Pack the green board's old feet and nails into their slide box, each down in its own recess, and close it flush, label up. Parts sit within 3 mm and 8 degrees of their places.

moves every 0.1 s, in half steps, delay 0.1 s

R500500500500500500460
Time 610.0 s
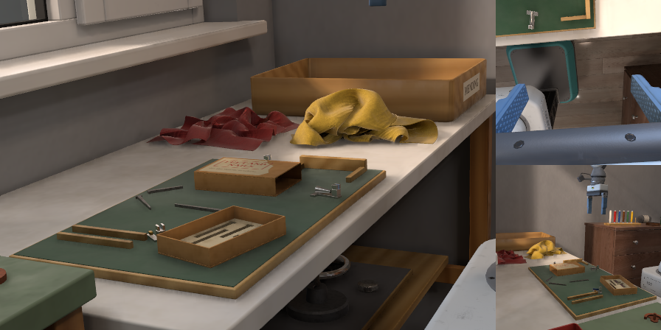C514 R545517523500600500545500589110e572439436

R494502495500502500460
R487504489500506500460
R476522478500508500460
R466548471500512500460
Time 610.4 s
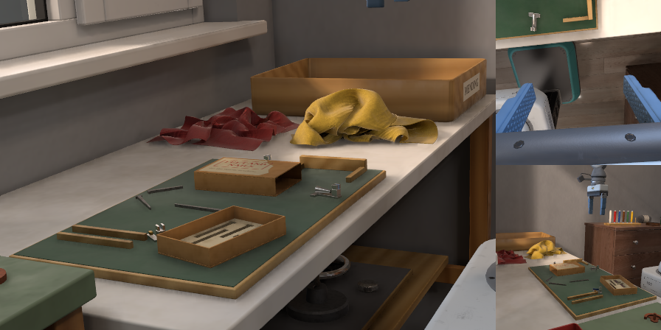C514 R542519521501600500548500588085e572439435

R459574466500514500460
R455592462500516502460
R453604460500518502468
R453610460500518500500
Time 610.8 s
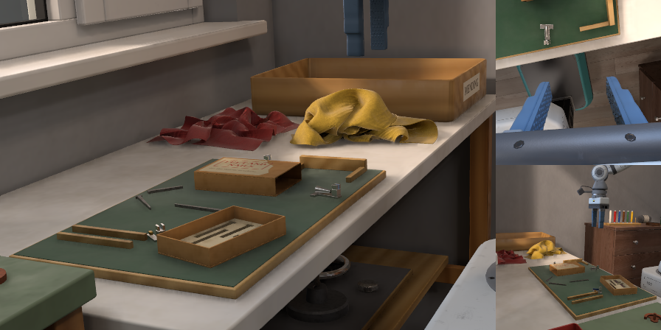C514 R533538513500600500558500582049e571439438

R457612464500516500500
R461610466500514502500
R470598473500512502500
R478584480500508502500
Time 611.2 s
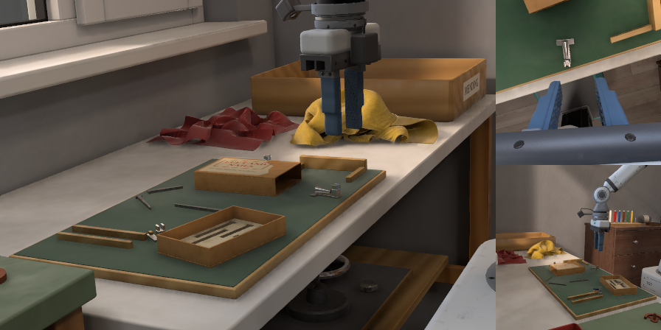C514 R524563506500600500567500574035e563441448

R487556489500504500500
R494524495500502500500
R500504500
hold
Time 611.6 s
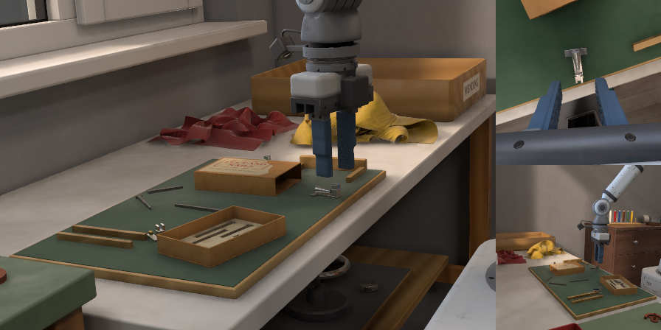C514 R523568505500600500568500574035e560442453

R500500500500500500481
R498506502500498500500
R498518504500492500500
R498526504
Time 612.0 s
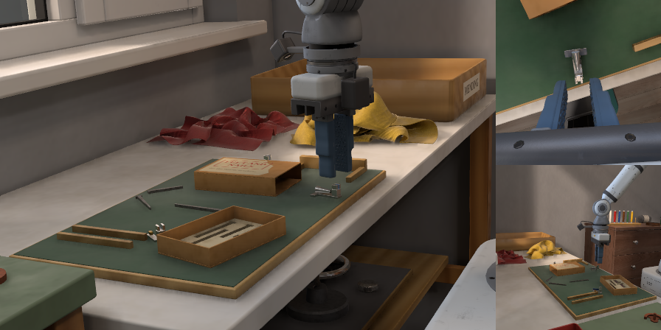C514 R522570505500600500566500575016e558442454

R500528500
R500520498
R500510500
hold
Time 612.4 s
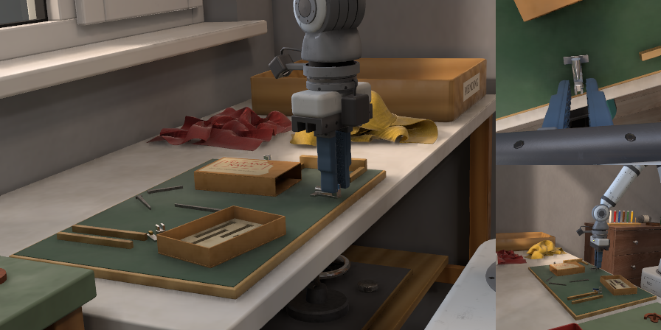C514 R522575505500600500565500576016e556443457

hold
R500500500500498500491
hold
hold
hold
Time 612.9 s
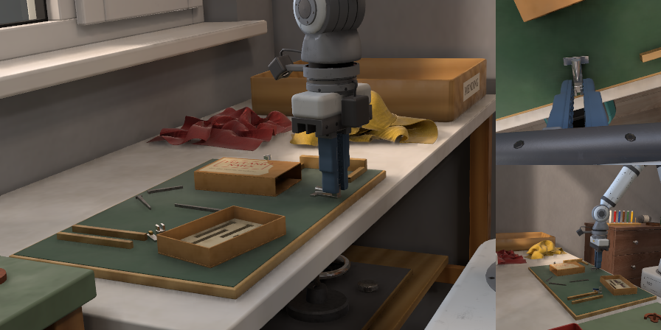C514 R522575505500600500565500576008e556443457

hold
hold
R500470500
R498442498500504500500
R490442481500518502500
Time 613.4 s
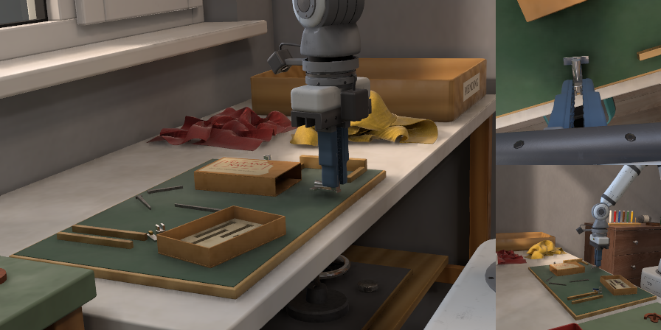C514 R522567505500600500567500575008e559442453

R473462463500536500500
R457478444500558500500
R444484427498576500500
R437490414498588500500
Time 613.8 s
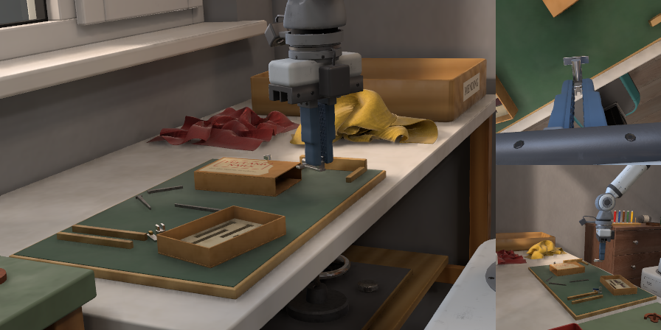C514 R514562494500600500589500545008e562440445

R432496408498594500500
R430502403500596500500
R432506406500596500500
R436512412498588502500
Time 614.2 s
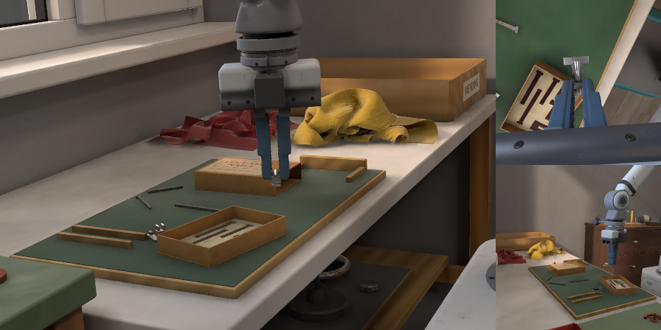C514 R499562474501600501597499477008e559440441

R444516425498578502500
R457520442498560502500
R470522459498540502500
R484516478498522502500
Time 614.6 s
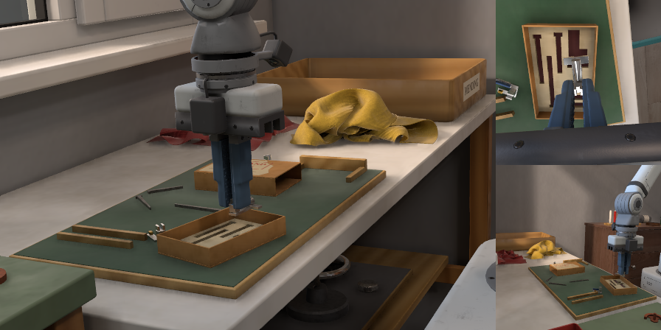C514 R490566461500600500578500437008e552441441

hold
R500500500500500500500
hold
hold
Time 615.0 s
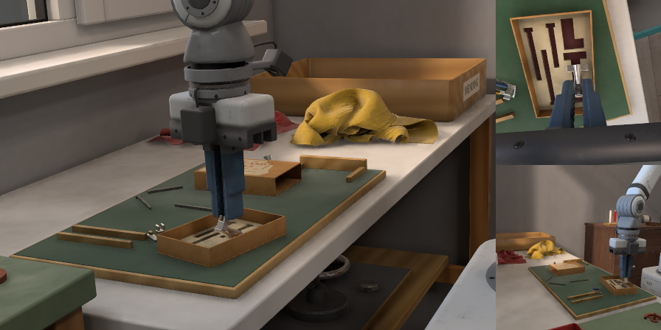C514 R489567460500600500576500435008e551442441

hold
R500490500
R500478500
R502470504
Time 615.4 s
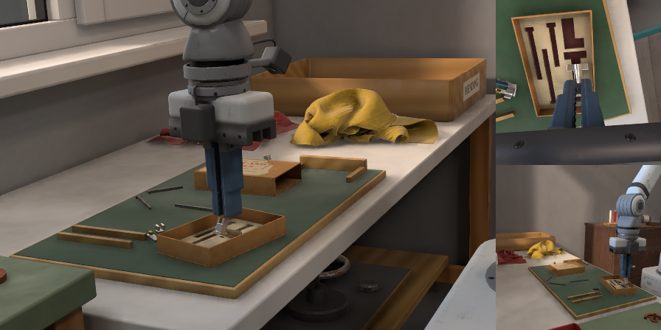C514 R489564461500600500576500435004e553441440

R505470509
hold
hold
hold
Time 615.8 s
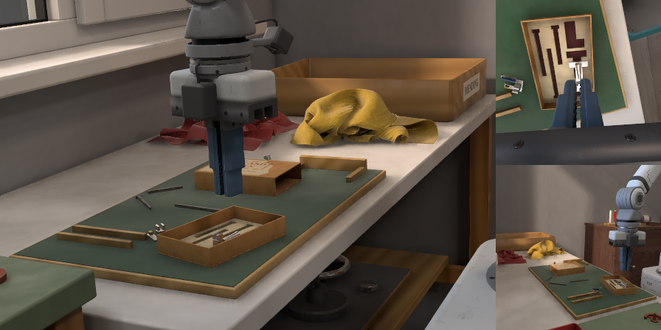C514 R490561462500600500576500435004e556441439

R498502498500482500531
R498504496500462500500
R494508495500442500500
R495510493500426500500
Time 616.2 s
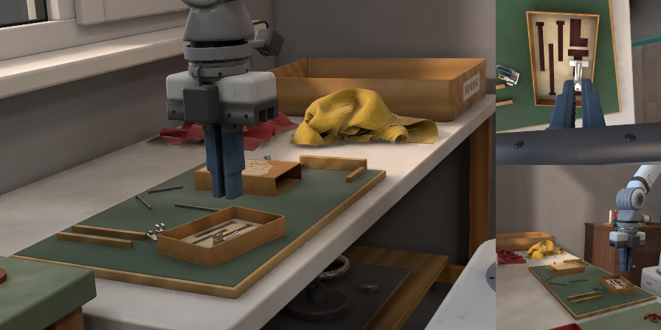C514 R489562461500600500590500456015e555441440

R493512491500414500500
R493512491500408500500
R493512491500406500500
R493512491500406502500
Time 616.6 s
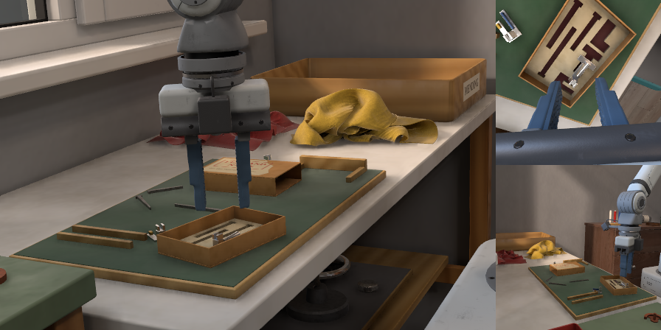C514 R488565459500600500598500520035e552441440

R493512491500414502500
R495510493500424500500
R497508494500442500500
R496506496500460500500
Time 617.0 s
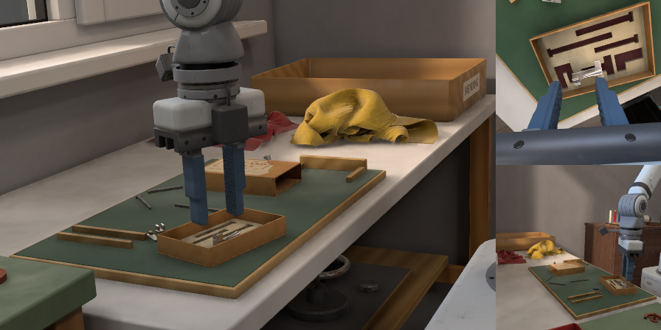C514 R486567458500600500573500568035e550442440

R498502498500480500500
hold
hold
R500500500500500500500
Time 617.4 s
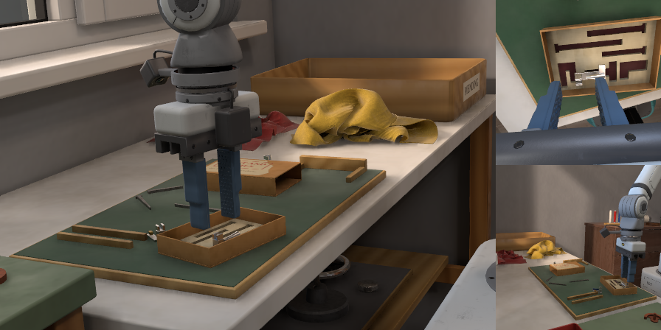C514 R486567457500600500567500575035e549442440

R500502500500500500480
R500506500500498500500
R500514500
R500520500500498500500
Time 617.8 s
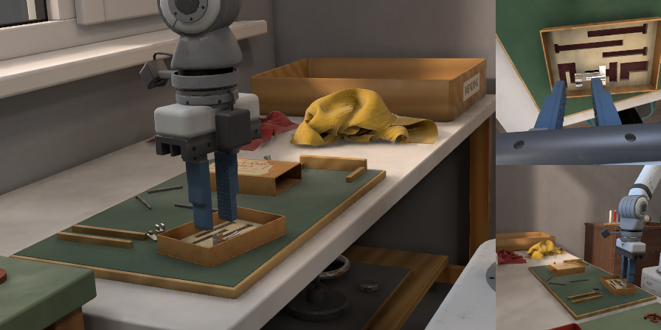C514 R486569457500600500566500575017e548442440

R502522500
R502516500
hold
hold
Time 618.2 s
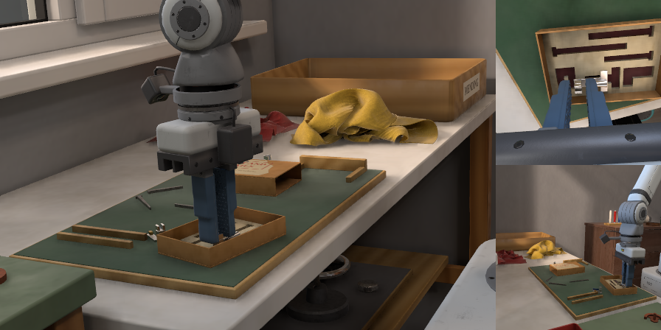C514 R486572457500600500565500576015e545443441

R500500500500500500492
hold
hold
hold
hold
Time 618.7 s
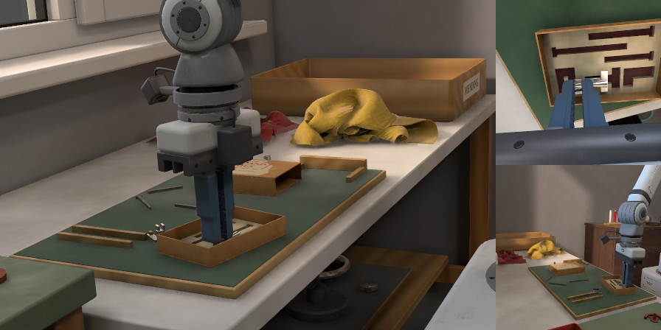C514 R486572457500600500565500576007e545443441

hold
R500492500
R502486502
R507488511500502500500
R515494517
R511498513500502500500
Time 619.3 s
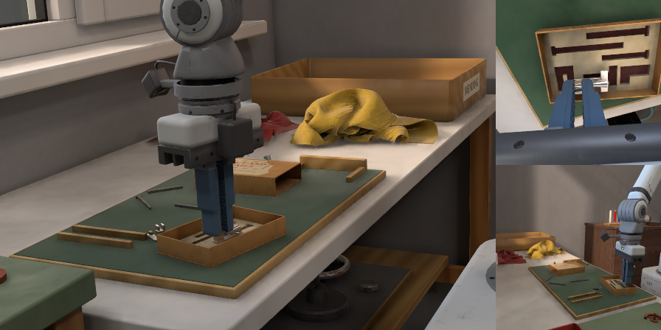C514 R487570459500600500566500575007e548443441

hold
R500500500
hold
hold
R500500500
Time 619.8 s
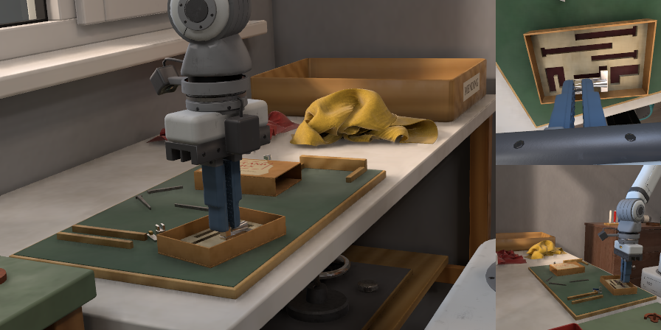C514 R488570460500600500566500575007e548442441

R500502500
R500508500
R500514500
R500512500
R500508500
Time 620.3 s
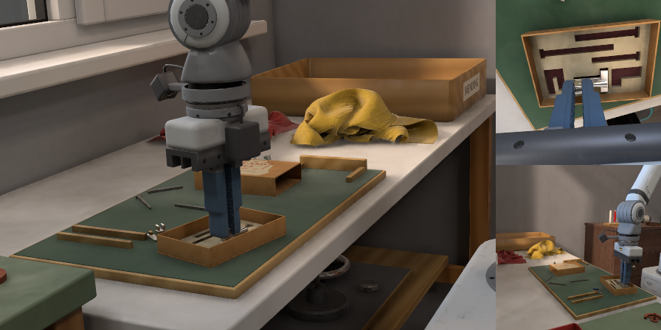C514 R488572460500600500566500575007e546443442

hold
hold
hold
hold
R500500500
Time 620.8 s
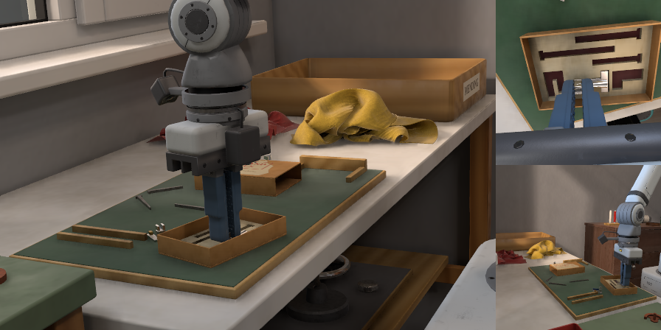C514 R488573460500600500566500575007e546443442

R500502500
hold
R500500500500500500504
hold
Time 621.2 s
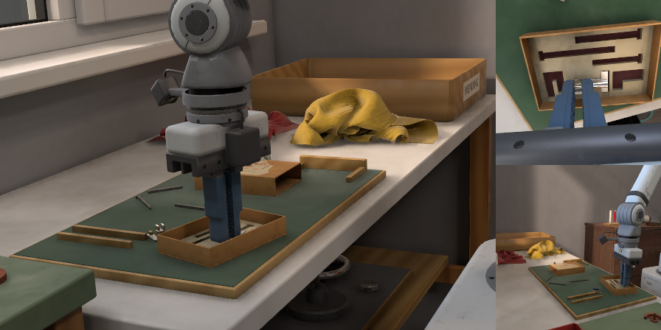C514 R488573460500600500566500575007e546443442

hold
hold
R500498500
R500484500
R500470504500500500510
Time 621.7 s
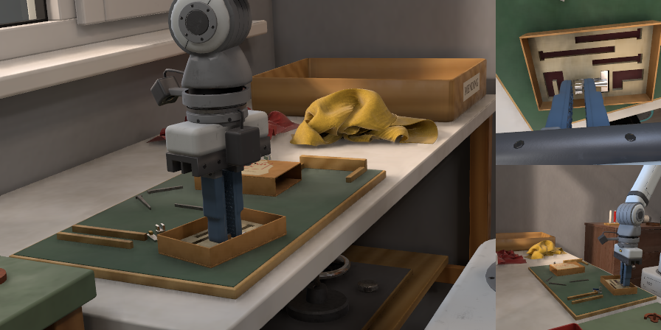C514 R488573460500600500566500575011e547443442

R496466522500496500500
R488472543500494500500
R480480566500492500500
R476486584500488500500
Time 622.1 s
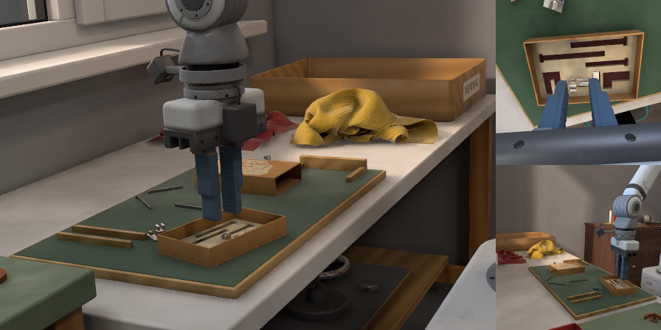C514 R486566466500600500564500577021e548443443

R475492600500486500500
R472498606500484500500
R473504600502486500500
R476508588502488500500
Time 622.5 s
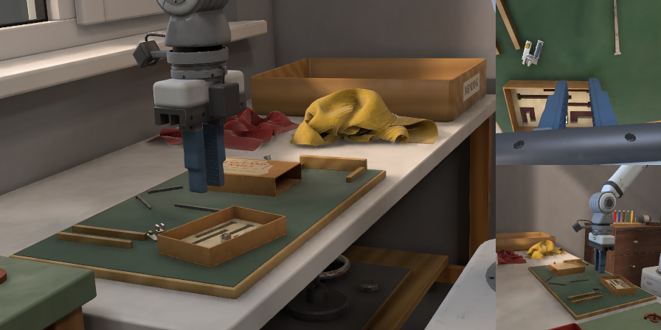C514 R481565487500600499556501583021e541446453

R482514567502490500500
R488516545
R494512522502496500500
hold
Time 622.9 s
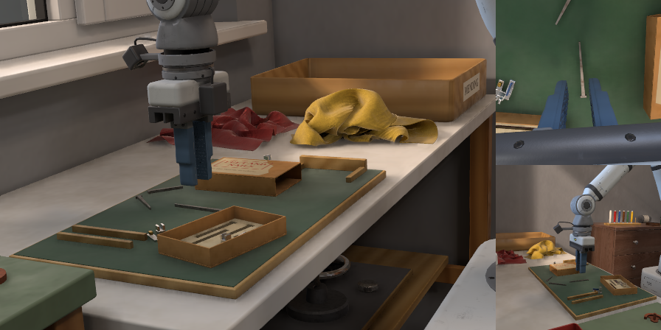C514 R478568500500600500550500586021e536450459

R500500500500500500500
hold
hold
R500518500500502500497
